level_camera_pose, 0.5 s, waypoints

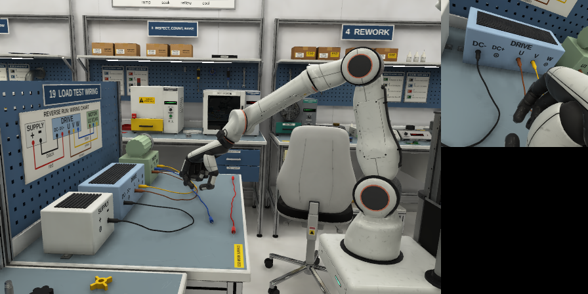R -76 379 1140, -10 98 -19, -87 1 49, 9, tips 24 45 154, 25 88 157, 9 62 105, -14 57 93, -30 55 84. Base. Camera 467, 0 19 98, 100 -2 0
R481595535490598481413501549009t500500500i500500500m500500500r500500500l500500500 B500500500

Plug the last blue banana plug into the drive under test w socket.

R491595528502594465400501497009
